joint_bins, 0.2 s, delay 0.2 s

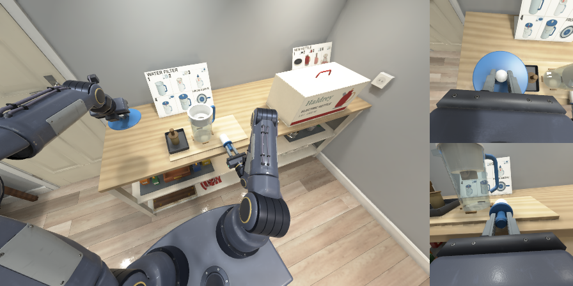R joints 31 69 -17 126 -35 -112 -15, 445 -327 37, 100 -6 0, -6 -100 0, 23. L joints -24 30 -9 79 -25 42 17, 633 113 307, 58 -9 -81, -15 -99 0, 25. Torso joints 488. Camera 40 -34 715, 55 -27 -79, -44 -90 0

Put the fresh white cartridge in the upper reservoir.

156 124 155 128 109 146 105 0 128 128 128 128 128 128 128 0 128
